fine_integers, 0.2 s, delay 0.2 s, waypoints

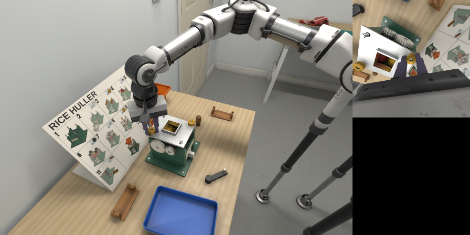R 803 31 156, 0 1 -100, 92 39 0, 23. Base. Camera 669 437 614, 8 -71 -69, -100 -9 -2
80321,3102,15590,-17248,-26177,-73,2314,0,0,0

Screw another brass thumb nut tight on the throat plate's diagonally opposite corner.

80325,3091,15609,-26301,-17085,222,3316,26,56,-2
